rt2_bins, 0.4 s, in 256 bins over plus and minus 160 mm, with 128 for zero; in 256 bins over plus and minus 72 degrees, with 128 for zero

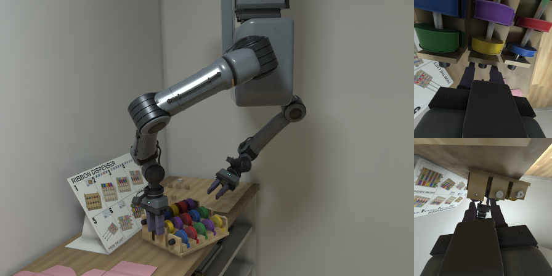R 156 -225 104, 64 66 -39, -77 53 -36, 33. L 372 70 79, 1 0 -100, -70 72 0, 36. Base. Camera 205 1434 677, -2 -98 -20, -100 2 -3

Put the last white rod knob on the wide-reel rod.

0 152 58 126 109 144 128 142 148 111 156 128 128 128 158 128 128 128
